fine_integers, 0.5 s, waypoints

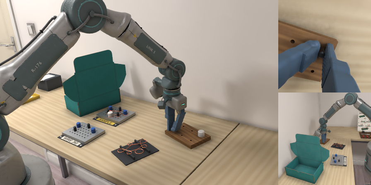R 649 -102 828, 1 7 -100, 12 99 7, 10. Base. Camera -92 -776 1372, 61 70 -36, 73 -68 -9
64911,-10152,82842,1942,31305,1109,1025,0,0,0

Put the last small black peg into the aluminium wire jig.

64529,-9665,85984,1942,31305,1108,46,21,0,0
